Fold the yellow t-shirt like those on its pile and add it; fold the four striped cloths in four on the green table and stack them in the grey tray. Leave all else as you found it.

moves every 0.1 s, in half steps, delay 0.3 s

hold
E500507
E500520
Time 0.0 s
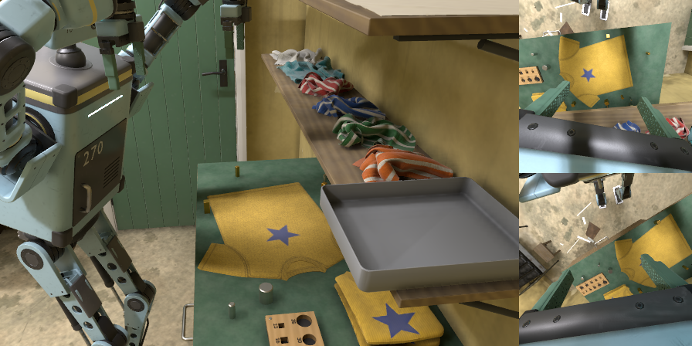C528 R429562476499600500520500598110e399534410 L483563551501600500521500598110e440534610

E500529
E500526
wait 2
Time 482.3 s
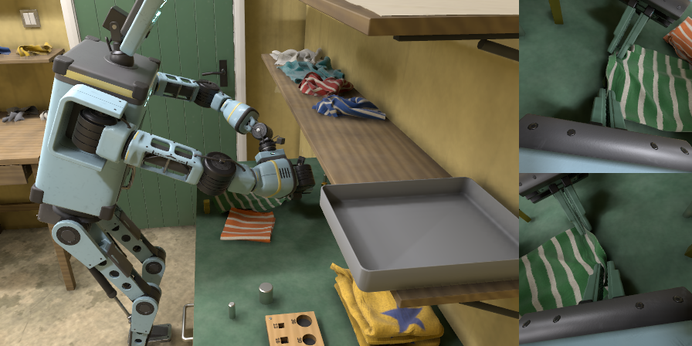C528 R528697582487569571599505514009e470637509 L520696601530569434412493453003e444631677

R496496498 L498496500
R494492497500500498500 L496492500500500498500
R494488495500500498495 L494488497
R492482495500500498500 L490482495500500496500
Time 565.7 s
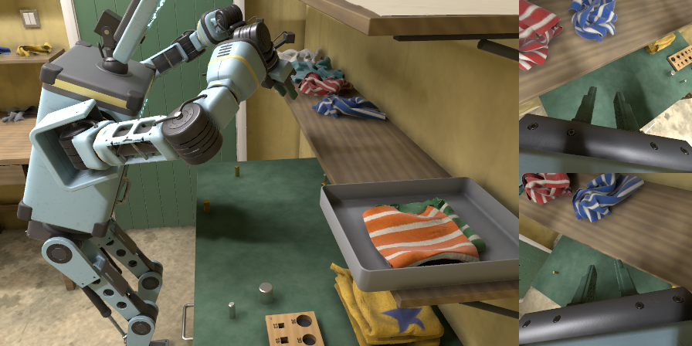C528 R524588532545577545571500429030e468580446 L506589596553577464444500417029e434582669

R562512535498494500500 L561512477502500500500
R562522535498494500500 L561520475502500502500
R560520535498494500500 L559520475
R553520532498496500500 L553520478500500502500
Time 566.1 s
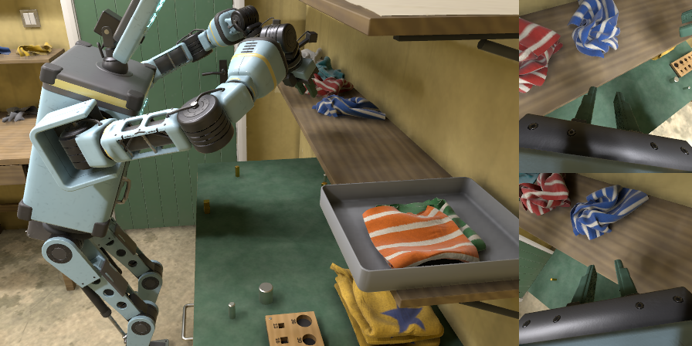C528 R538589541543577547574500432030e473580459 L519590591553577465444500417029e442581661

R543516527500496500500 L544516483
R532512520 L532512485
R521508512 L521508488
R509504505498500500500 L511504493502500500500
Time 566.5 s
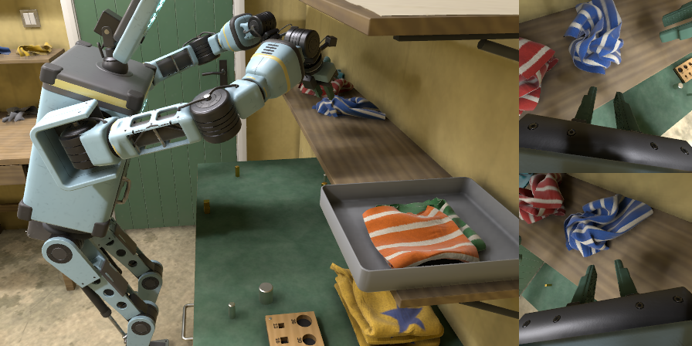C528 R551594548540579547577500436030e477581474 L532595586551579465444500417029e450582651

hold
hold
R500500500
hold
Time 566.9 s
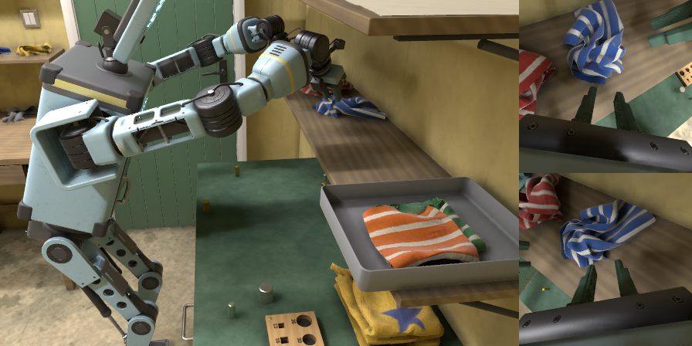C528 R556597551538579548578500437030e477581482 L537597584551579465444500417029e453582647

R498500502 B501499500
R492500503 B504498500
R486500502 B507498500
R484502502 B510497500
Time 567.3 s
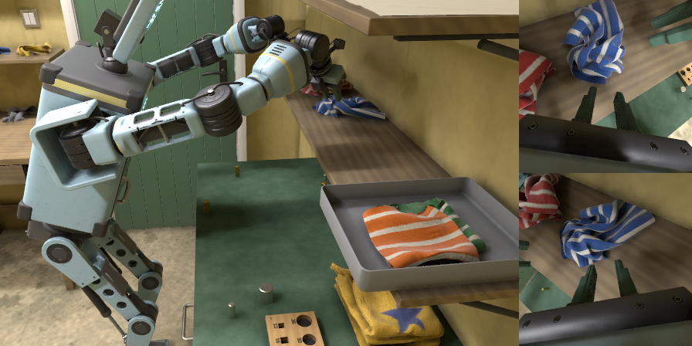C528 R556596551539579548578500437030e477581482 L537597584551579466444500417029e453582647

R479502504 B511496500
R475502505 B512496500
R471500505 B513496500
R471500507 B514495500
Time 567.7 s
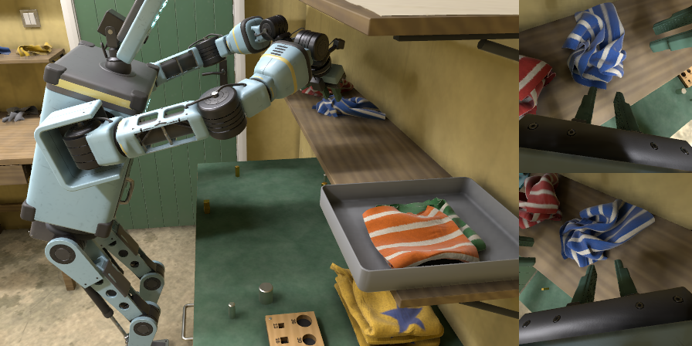C528 R556596551539579547578500437030e480582479 L541596583551579466444500417029e456582646

R475502507 B513495500
R477502503502498500500 B512496500
R477500503 B510497500
R481498504500500500500 B508498500
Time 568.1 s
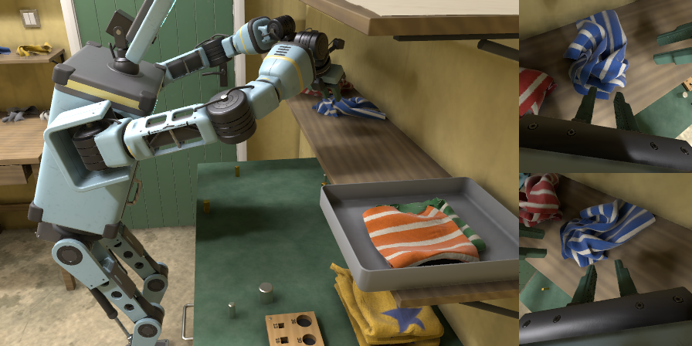C528 R556596551539579547577500437030e486582473 L547596582551579466444500417029e461582645

R487498505 B505498500
hold
hold
hold
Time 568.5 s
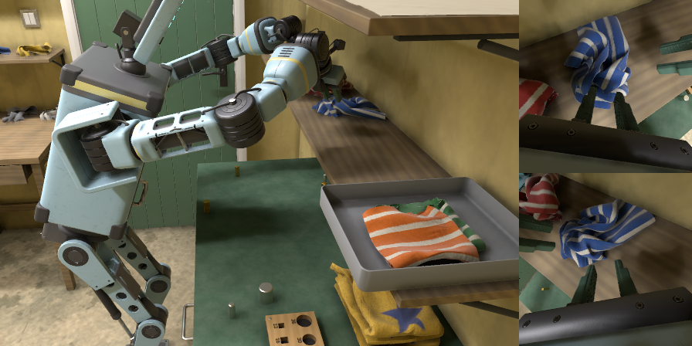C528 R556597551539579548578500437030e490582469 L551597581551579466444500417029e466582644

hold
hold
hold
hold
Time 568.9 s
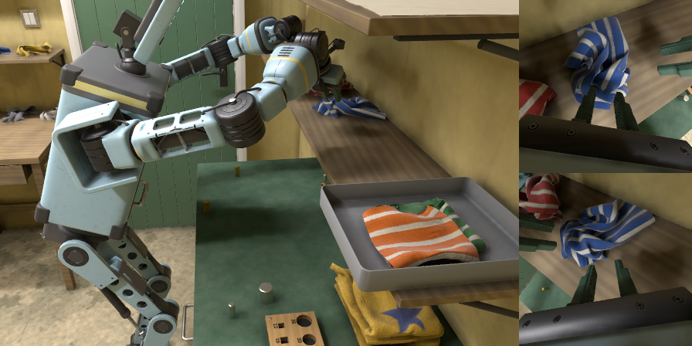C528 R556596551539579548578500437030e490582468 L551596581551579466444500417029e467582643

hold
R493500505 L506498505
R485500510500502500500 L513498510
R478500518498502502500 L522498515
R471500525498504502497 L528496519500500500503
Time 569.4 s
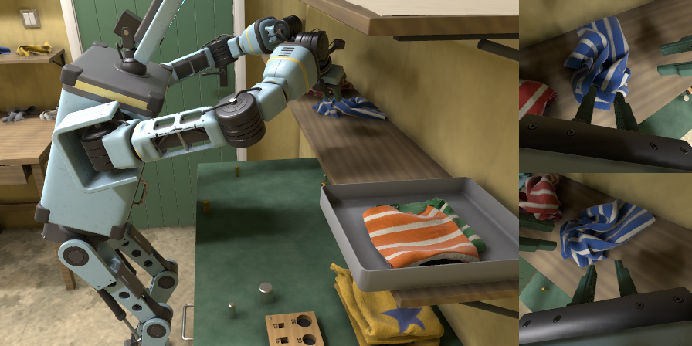C528 R556596551539579548578500437030e490582469 L551596581551579466444500417029e467582643

R466500534498504502497 L537496524
R465502542498506504500 L545498527
R476504552498506504500 L550502524
R486508557498506502500 L550504520
